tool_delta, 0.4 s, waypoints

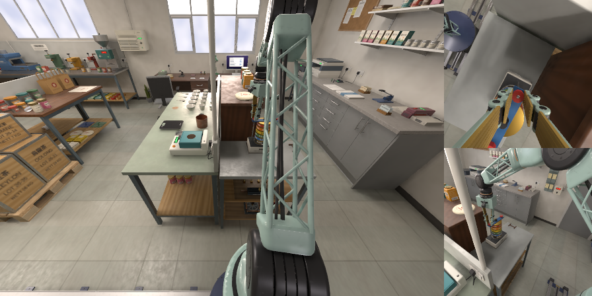R 244 505 995, 0 100 0, -34 0 94, 27. Base. Camera 805, 0 63 78, 100 0 0

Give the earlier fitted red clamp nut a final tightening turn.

R500499500500500561473 B500500500
